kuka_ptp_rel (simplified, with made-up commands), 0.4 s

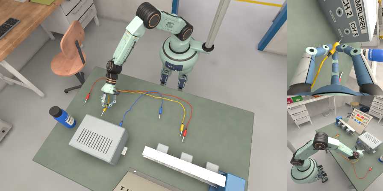R joints 32 38 94 -77 -28 115, 646 -284 80, 80 1 -61, 33 -85 42, 12, tips 0 -17 147, 9 5 145, -13 8 147. Torso joints 292. Base. Camera 955 168 1005, -43 -24 -87, -38 92 -7

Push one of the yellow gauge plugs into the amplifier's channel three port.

PTP_REL {A1 -1.52, A2 1.48, A3 -3.57, A4 -2.17, A5 1.95, A6 3.93}
GRIP(0.0)
